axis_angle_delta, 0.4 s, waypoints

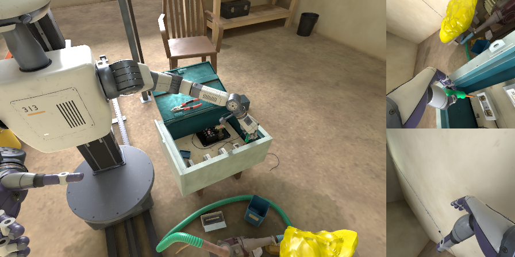R 498 53 923, 46 89 1, 80 -43 41, 96, tips 15 -12 123, 21 106 124, 4 106 125, -13 107 122, -28 104 102. L 154 749 399, -13 28 -95, -96 -27 5, 9, tips 15 -34 125, 23 -55 124, 7 -61 126, -10 -43 56, -22 -41 51. Base. Camera 702 199 1200, -65 27 -71, 41 91 -2

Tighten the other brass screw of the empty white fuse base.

right position: 0.0 0.0 0.0
left position: 0.0 0.0 -0.3; gripper: 0.0; thumb: 0.0 -1.0 -0.3; index: -0.1 0.3 -0.1; middle: -0.1 0.8 -0.4; ring: 0.0 0.0 0.1; little: 0.0 0.0 0.0
base: 0.0 0.0 0.0
